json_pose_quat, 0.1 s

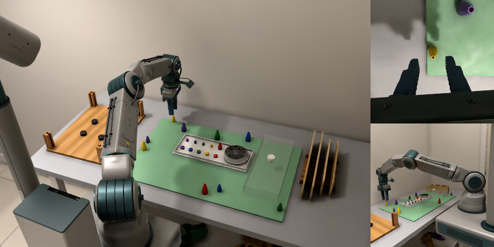R 724 176 73, 0 0 -100, -99 -14 0, 36. Base. Camera -516 -505 1026, 72 36 -59, 42 -90 -4
{"arm": {"position": [0.724, 0.176, 0.073], "rotation": [0.002, 0.756, -0.655, 0.000], "gripper": 0.036}, "base": [0.000, 0.000, 0.000]}

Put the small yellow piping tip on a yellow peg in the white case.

{"arm": {"position": [0.723, 0.176, 0.047], "rotation": [0.003, 0.756, -0.655, 0.000]}}
